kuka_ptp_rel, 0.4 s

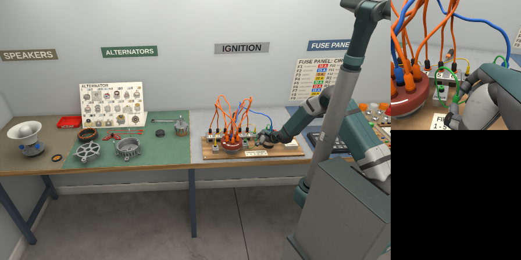R joints -90 49 104 -25 49, 20 650 964, -45 37 -81, 59 80 3, 0, tips 18 35 106, 19 56 108, 7 45 63. Torso joints 745. Base. Camera -721 -309 1895, 30 76 -58, 92 -39 -2

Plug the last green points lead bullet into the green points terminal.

PTP_REL {A1 -0.34, A2 7.39, A3 -14.66, A4 7.27, A5 0.21}
GRIP(0.1)
